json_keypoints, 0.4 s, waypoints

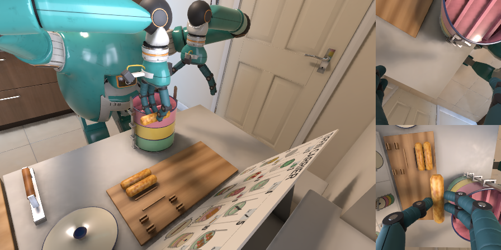R 480 -68 990, 5 1 -100, -100 -1 -5, 17, tips 0 -17 145, 12 16 146, -12 16 146. L 379 143 985, 1 -1 -100, -87 -49 0, 126, tips 0 91 135, 12 -90 136, -12 -91 136. Camera 862 -325 1283, -58 58 -57, 64 76 12
{"right": {"points": [473.2, -69.1, 1110.2, 498.0, -68.2, 991.4, 461.5, -68.7, 989.4], "thumb": [0.0, -17.3, 144.6], "index": [11.5, 16.4, 145.8], "middle": [-11.5, 16.4, 145.9]}, "left": {"points": [377.6, 144.1, 1104.6, 315.2, 107.1, 984.4, 442.2, 179.3, 985.0], "thumb": [0.0, 91.4, 134.5], "index": [11.5, -90.1, 136.2], "middle": [-11.5, -91.0, 136.1]}}

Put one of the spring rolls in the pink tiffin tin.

{"right": {"points": [386.3, -15.9, 1117.4, 417.4, -15.1, 1001.0, 395.7, -15.2, 997.2], "thumb": [0.0, -10.6, 142.1], "index": [11.5, 11.8, 144.2], "middle": [-11.5, 12.0, 144.0]}, "left": {"points": [377.6, 144.0, 1104.7, 315.2, 107.0, 984.4, 442.2, 179.2, 985.1], "thumb": [0.0, 91.5, 134.5], "index": [11.5, -90.7, 135.7], "middle": [-11.5, -90.5, 135.7]}}
